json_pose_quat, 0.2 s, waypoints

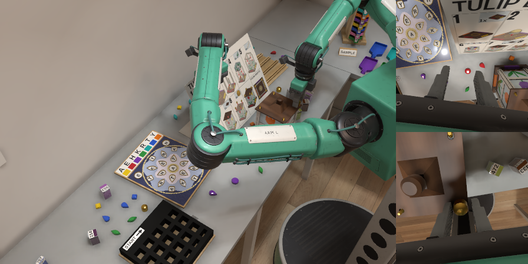R 363 94 178, 0 -1 -100, 34 -94 1, 31. L 503 396 262, -1 0 -100, 7 -100 -1, 40. Base. Camera -318 1025 1176, 56 -39 -73, -58 -82 -1
{"right": {"position": [0.363, 0.094, 0.178], "rotation": [0.005, 0.985, 0.173, -0.001], "gripper": 0.031}, "left": {"position": [0.503, 0.396, 0.262], "rotation": [0.003, -0.999, -0.037, 0.003], "gripper": 0.040}, "base": [0.000, 0.000, 0.000]}

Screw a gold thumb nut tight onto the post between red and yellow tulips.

{"right": {"rotation": [0.002, 0.911, 0.413, 0.003]}, "left": {"position": [0.503, 0.397, 0.261]}}
